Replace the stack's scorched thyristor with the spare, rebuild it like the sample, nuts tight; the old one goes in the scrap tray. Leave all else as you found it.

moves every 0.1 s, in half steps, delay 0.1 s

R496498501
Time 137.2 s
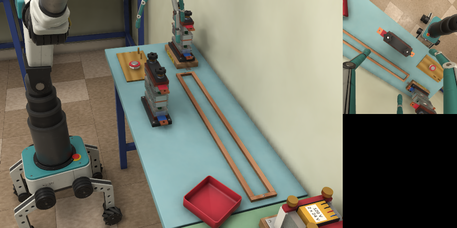C539 R499631530500600500460500592175t500404700i583548700m417548700e443557460

B499500506
B497500521
B494500539
B492500552
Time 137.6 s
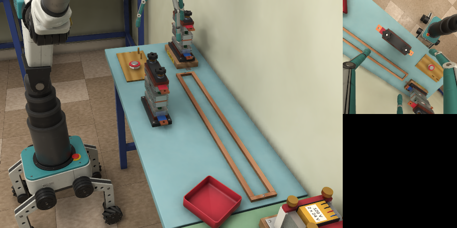C539 R499631537500600500454500589175t500404700i583548700m417548700e447557464

B491500558
B492499555
B493499544
B496500526
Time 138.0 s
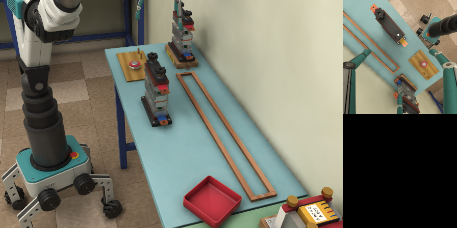C539 R497631556500600500441500581175t500404700i583548700m417548700e457557475

hold
hold
hold
hold
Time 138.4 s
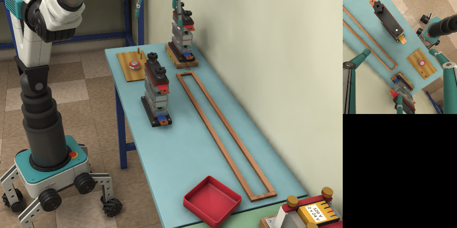C539 R496631558500600500440500580175t500404700i583548700m417548700e458557476

hold
hold
R495502489500508500500t500505500i495497500m505497500
R491508475500516500500t500511500i491495500m509495500
R489514463500522500500t500512500i490494500m510494500
